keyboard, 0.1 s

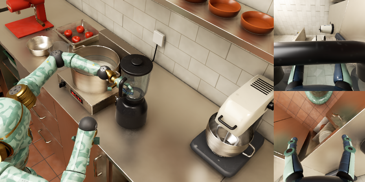R -119 961 633, 0 100 0, 4 0 100, 83, tips 0 -50 96, 0 49 97. L 41 840 873, 76 6 -65, -1 100 8, 1, tips 0 7 95, 0 -5 95. Camera 1120, 5 69 72, 100 -7 0

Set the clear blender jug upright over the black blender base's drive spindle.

L> a7 w6 x1
